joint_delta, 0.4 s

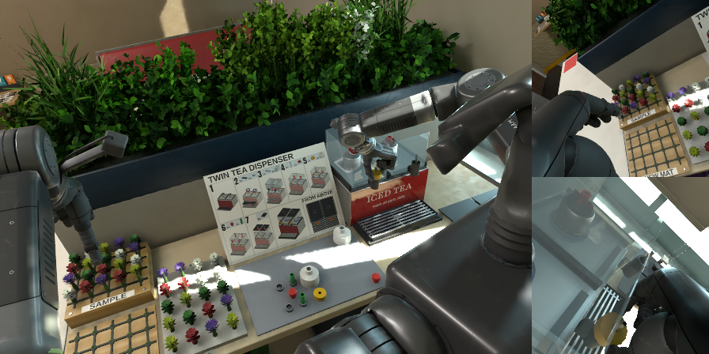R joints 108 33 -120 87 84 -103 144, 501 -297 1019, 0 -3 -100, -10 -99 3, 17, tips 11 24 124, 18 67 125, 6 45 70, -10 42 62, -22 41 56. L joints 10 113 21 94 110 -81 12, 377 464 1313, 0 0 -100, -100 0 0, 96, tips 15 12 123, 21 -106 124, 4 -106 125, -13 -107 122, -28 -104 102. Torso joints 345. Base. Camera -143 393 1670, 74 -36 -56, -51 -85 -13

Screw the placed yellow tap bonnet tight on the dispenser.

R499500500497499501499505t508496499i496506500m500500499r500500499l500500500 L499501501500501501500500 B500500500
